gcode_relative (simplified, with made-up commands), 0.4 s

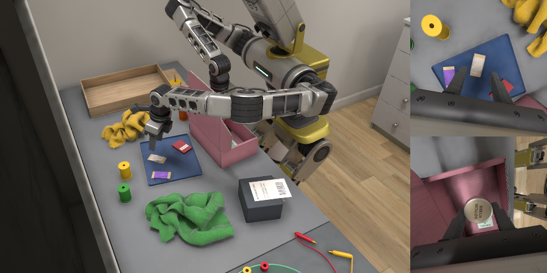R 261 -42 108, 0 0 -100, -100 -5 0, 53. L 523 -28 90, 16 -16 -97, -73 -68 0, 47. Base. Camera 775 892 897, -33 -69 -64, -89 45 -2

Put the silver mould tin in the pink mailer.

T1 G91 G1 X-0.9 Y-1.5 Z-46.5 A0.0 B0.0 C0.0 S49.1
T2 G91 G1 X0.4 Y-1.0 Z-51.2 A-0.1 B0.2 C0.0 S47.2
